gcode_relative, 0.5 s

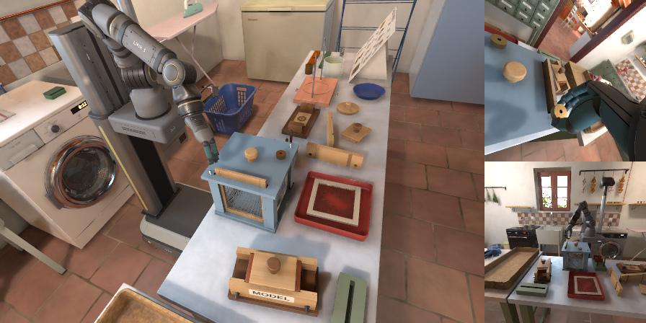R 506 -261 225, 0 0 -100, 72 -70 0, 20, tips 13 20 104, 20 53 106, 6 52 105. Base. Camera 831 -668 659, -37 64 -67, 90 42 -10

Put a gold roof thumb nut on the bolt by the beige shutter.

G91 G1 X-1.9 Y-6.9 Z-3.0 A0.0 B0.0 C0.0 S4.6
M100 (thumb) 0.0 1.3 -0.4
